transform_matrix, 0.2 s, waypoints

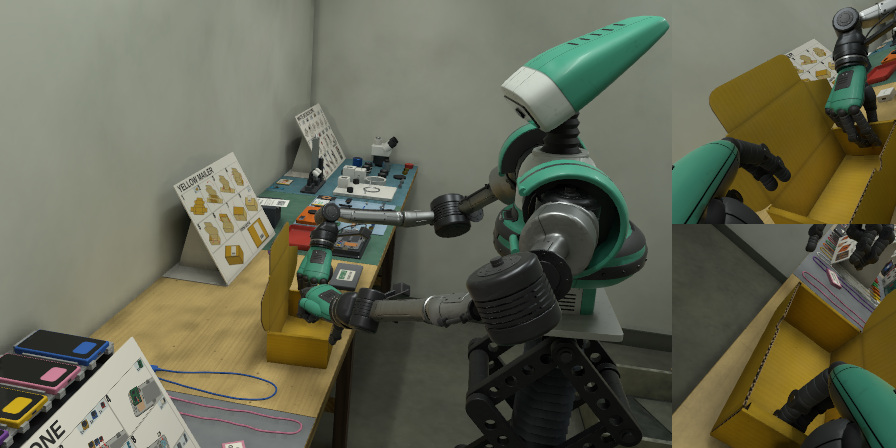R 501 -93 842, 0 0 -100, -1 100 0, 3, tips 14 35 123, 23 52 125, 6 54 125, -10 43 55, -22 42 51. L 443 147 928, 24 -43 -87, -71 53 -46, 71, tips 15 -4 124, 24 -90 125, 6 -90 125, -10 -40 66, -21 -39 60. Base. Camera 204 1251 1540, 18 -92 -33, -97 -22 6
right matrix: -1.000 -0.012 0.001 0.501 -0.012 1.000 0.000 -0.093 -0.001 0.000 -1.000 0.842; gripper: 0.003; thumb: 0.014 0.035 0.123; index: 0.023 0.052 0.125; middle: 0.006 0.054 0.125; ring: -0.010 0.043 0.055; little: -0.022 0.042 0.051
left matrix: -0.661 -0.710 0.243 0.443 -0.730 0.534 -0.427 0.147 0.174 -0.460 -0.871 0.928; gripper: 0.071; thumb: 0.015 -0.004 0.124; index: 0.024 -0.090 0.125; middle: 0.006 -0.090 0.125; ring: -0.010 -0.040 0.066; little: -0.021 -0.039 0.060
base: 0.000 0.000 0.000

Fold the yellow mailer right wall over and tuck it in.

right matrix: -1.000 -0.005 0.002 0.513 -0.005 1.000 -0.002 -0.094 -0.002 -0.002 -1.000 0.842; gripper: 0.000; thumb: 0.020 0.070 0.105; index: 0.019 0.033 0.115; middle: 0.005 0.036 0.115; ring: -0.011 0.043 0.056
left matrix: -0.540 -0.782 0.312 0.446 -0.822 0.411 -0.393 0.170 0.179 -0.469 -0.865 0.934; middle: 0.007 -0.091 0.125; ring: -0.010 -0.041 0.065
